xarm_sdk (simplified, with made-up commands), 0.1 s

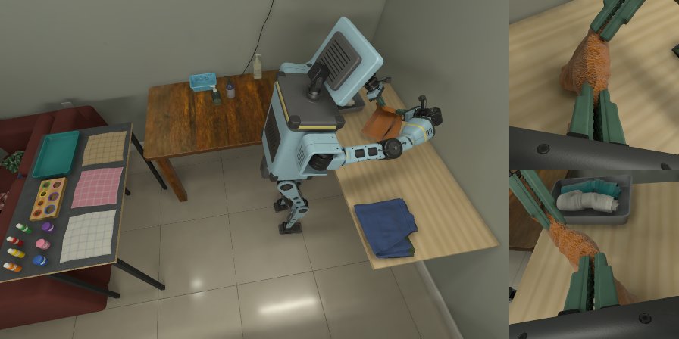R 573 65 1115, -24 80 -55, 95 30 2, 4. L 508 123 1115, 52 -47 -71, -68 -73 0, 4. Base. Camera -341 -901 2207, 5 55 -83, 99 -15 -4
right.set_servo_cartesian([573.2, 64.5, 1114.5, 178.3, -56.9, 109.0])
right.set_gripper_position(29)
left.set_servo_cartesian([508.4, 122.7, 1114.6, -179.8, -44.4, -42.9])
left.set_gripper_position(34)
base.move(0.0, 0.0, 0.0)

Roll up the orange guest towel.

right.set_servo_cartesian([573.1, 64.4, 1114.8, 178.3, -56.9, 109.1])
right.set_gripper_position(0)
left.set_servo_cartesian([508.4, 122.8, 1114.6, -179.8, -44.4, -42.7])
left.set_gripper_position(0)
